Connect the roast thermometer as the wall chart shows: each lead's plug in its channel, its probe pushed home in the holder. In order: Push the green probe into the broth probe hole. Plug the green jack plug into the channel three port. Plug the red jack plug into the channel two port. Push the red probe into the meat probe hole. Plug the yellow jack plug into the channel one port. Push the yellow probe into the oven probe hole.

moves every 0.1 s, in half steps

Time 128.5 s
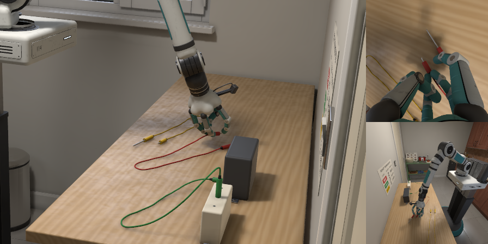C518 R535652702536588530433547442026t500529600i533489646m508515648r491515649l467489646e464507679

hold
hold
R494492489503508500500
R490486475507516502500
R484486448510524503500
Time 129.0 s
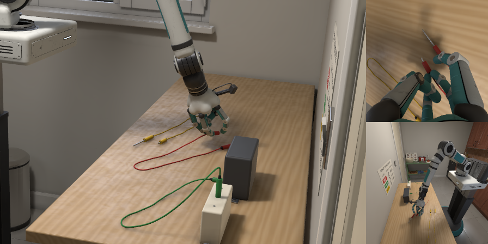C518 R534651700537588530430548447026t500528600i533489646m508515648r491515649l467489646e463505677

R480488427510530503500
R475492415507532502500
R476492409507532502500
R475494408505532503500
R476498406505532503500
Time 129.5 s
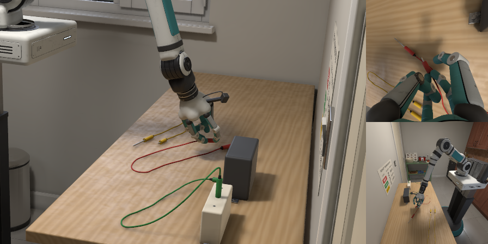C518 R528649674543587524416548477026t500528600i533489646m508515648r491515649l467489646e461501665

R479500407504530502500
R478500405504530499500
R479502407504532499500
R482502407504532499500
R486504406503532498500
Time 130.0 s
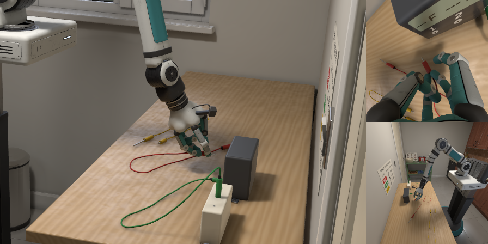C518 R524650648549586514413549505026t500529600i533489646m508515648r491515649l467489646e458501652

R489506406502532496500
R495508414502530496500
R503510426501528494500
R513512449501522494500
R518510468501516494500
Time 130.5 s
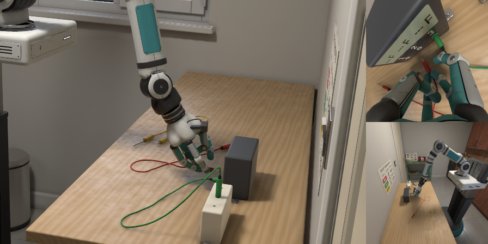C518 R524652630555583504419552526026t500528600i533489646m508515648r491515649l467489646e457505642

R512506486
hold
hold
hold
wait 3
R498498501
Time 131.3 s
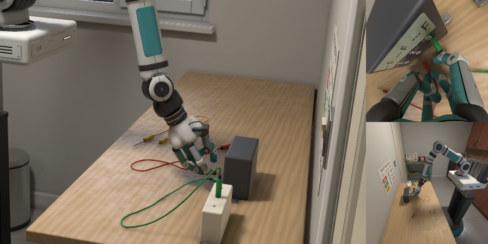C518 R526653628556583502420553529026t500529600i533489646m508515648r491515649l467489646e457506641

hold
hold
hold
hold
R506498498499500498500
R512496496
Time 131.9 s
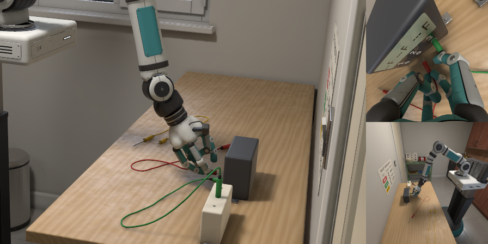C518 R527653628557582501421554528026t500528600i533489646m508515648r491515649l467489646e458506641

R512498496500500497500
R510498497
R508498497
R506498498
R506498498
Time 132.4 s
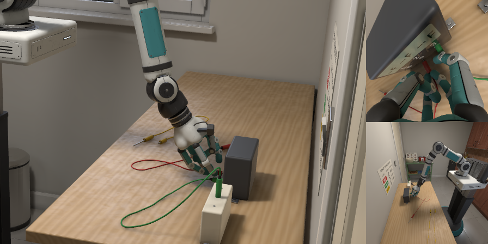C518 R530653627557582502421555528026t500528600i533489646m508515648r491515649l467489646e458507641

R508496497499502498500
R506496498
hold
hold
hold
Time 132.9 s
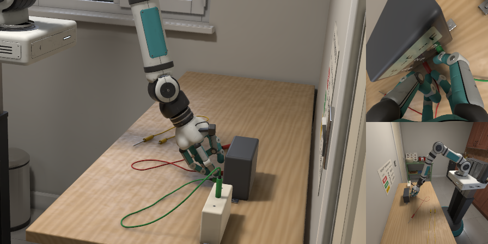C518 R531653627558582501422555529028t500528600i533489646m508516648r491517649l467489646e459508642

R506496498
R509496495
R508496497
hold
R502498499
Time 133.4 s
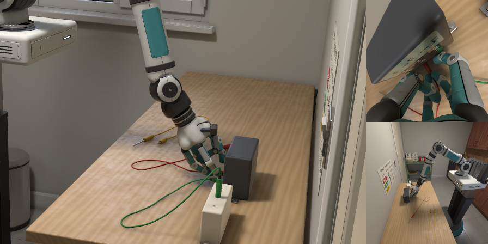C518 R532653626558582501422555529030t500529600i533489646m508518649r491519649l467489646e459508642

hold
Rm498491498r501491497
Rm500490499r501489498
hold
Rm498494499r503494499
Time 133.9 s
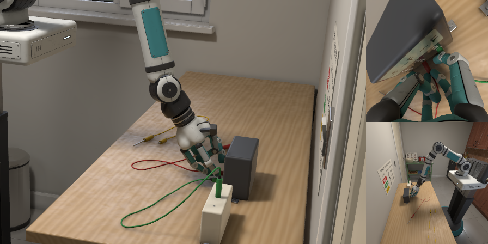C518 R532653627557582501421555529025t500528600i533489646m509513650r491513650l467489646e459508642

hold
Rm497495498r503495498
Rm496493498r503494498
hold
hold
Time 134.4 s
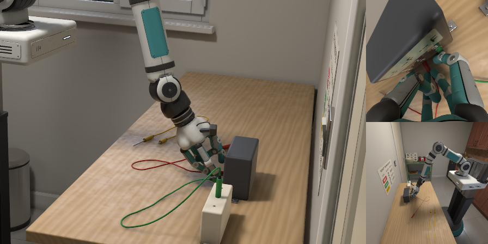C518 R532653627557582501421555529024t500528600i533489646m509513651r491513650l467489646e459508642

hold
hold
R510494497
R515492496
R517490496
R519490495
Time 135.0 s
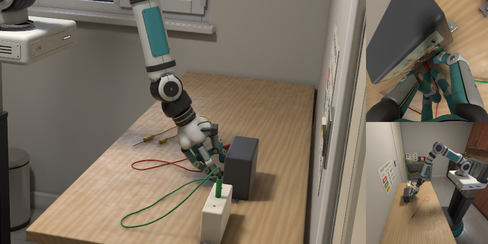C518 R532653626557582501421554529025t500529600i533489646m509514651r491514651l467489646e459508642

R522492493m496491496r503493497
R522494493r504492496
R506500498m499499500r501498499
Ri500497501m503502502r499499501l499496501
Ri501494502m500496499r501496499l499493502
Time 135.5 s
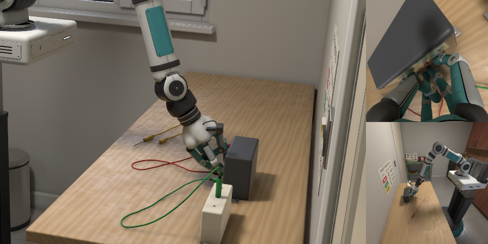C518 R535652626558582501422555529017t500529600i533492646m507506649r491508649l468492646e459508642

hold
Ri501495501l499495501
Ri501494501l498494501
R502502499i501493500l497492501
R500508500i502491501l497491502
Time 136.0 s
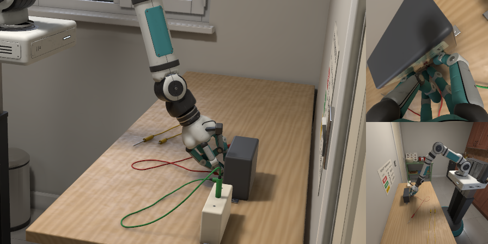C518 R535652626558582501422555529014t500528600i532491647m507502648r492504647l468491646e459508642

Ri502491501l496490502
R502502499i503492501r501499500
Ri501502501m499499500r501499500l499501500
Ri502504501m499497499r501497499l499503500
Ri503506501m504506501r496506501l498504500
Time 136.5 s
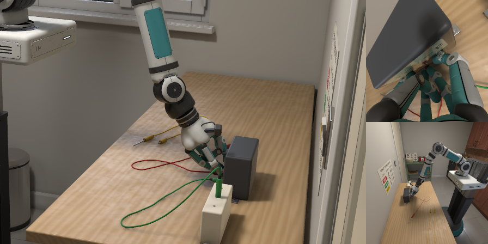C518 R535653626558582501422555529013t500528600i532489646m507501647r492502647l468489646e459509642

Ri503503501m504506501r496506501
Ri502500501l498499501
Ri500497500m504506501r497507501l499496501
Ri499497499m504506500r496506500l499493501
Ri498497499m504505500r496505500l500491501
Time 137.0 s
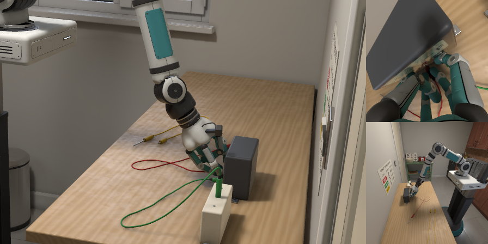C518 R535653626558582501422555529023t500528600i534491647m512508648r488509647l466491647e460509642

Ri498496499m502503500l501490501
Ri499498500r499501500l502489500
Rl502489500
Ri500501500
hold
Rl501492499
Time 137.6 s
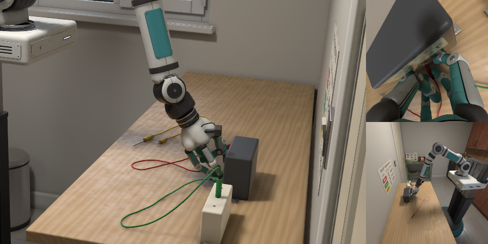C518 R535653626558582501421555528028t500528600i533489646m514511648r485512647l468488647e460509642

Rl501493499
Rm500509500r500509500l500494500
Rl499495501
Rm501508500r499508500l498496502
Rm502505499r499504499l497497502
Rl497497503
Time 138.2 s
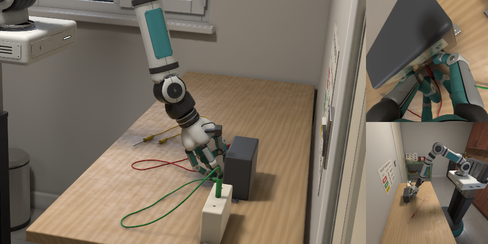C518 R535653626558582501422555528036t500529600i533490646m515520647r485520647l468489646e459509642

Rl496497503
hold
Rl495496501
Rl495495500
Rl495494499
Rl496493499
Ri501499501l497493500
